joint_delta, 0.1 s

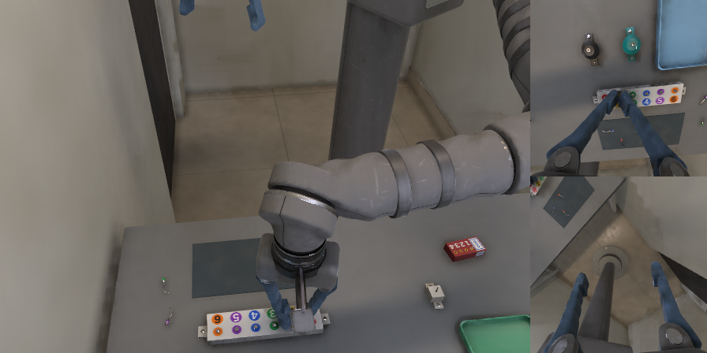R joints 115 19 -97 108 -98 101 -152, 416 0 313, 0 0 -100, 45 -89 0, 124. L joints 58 52 -65 81 104 -103 101, 569 394 31, 0 0 -100, 68 -73 0, 4. Camera 806 644 639, -44 -58 -69, -80 60 0

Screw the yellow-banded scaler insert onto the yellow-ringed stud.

L498499500498497503498496
